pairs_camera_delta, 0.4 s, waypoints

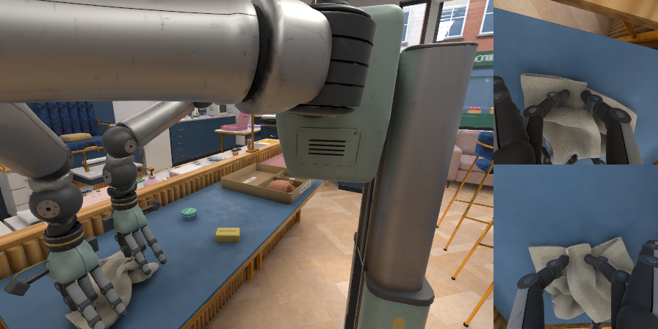R -312 246 649, 0 96 26, 84 14 -52, 23, tips 0 -20 145, 23 100 132, 0 21 146, -23 100 132. L -344 292 492, -1 97 25, -91 -11 40, 16, tips 0 17 145, 23 -103 129, 0 -17 147, -23 -98 133. Base. Camera 437, 0 -96 -27

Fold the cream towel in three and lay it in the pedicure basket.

R: position x=+2 y=+4 z=+0 rotation rx=+0.3 ry=+0.0 rz=+0.2 grip=-11 thumb thumb_x=+0 thumb_y=+7 thumb_z=+0 index index_x=+0 index_y=+3 index_z=-3 middle middle_x=+0 middle_y=-4 middle_z=+0 ring ring_x=+0 ring_y=+3 ring_z=-3 | L: position x=+4 y=+1 z=-1 rotation rx=+0.0 ry=+0.0 rz=-0.1 grip=-16 thumb thumb_x=+0 thumb_y=-9 thumb_z=-1 index index_x=+0 index_y=+0 index_z=+0 middle middle_x=+0 middle_y=+9 middle_z=-1 ring ring_x=+0 ring_y=-4 ring_z=-4 | base forward=+0 left=+0 turn_left=+0.0
